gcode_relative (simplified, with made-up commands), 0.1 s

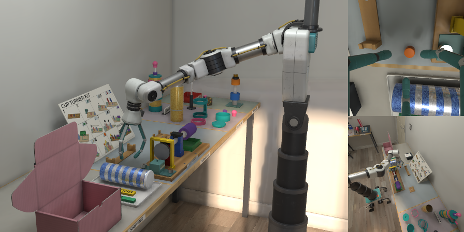R 680 140 75, 15 7 -99, -80 59 -8, 60, tips 0 -37 200, 32 18 200, -31 18 200. Base. Camera -157 1979 869, 31 -90 -30, -95 -32 0

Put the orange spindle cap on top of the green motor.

G91 G1 X0.0 Y0.0 Z0.0 A0.0 B0.0 C0.0 S60.2
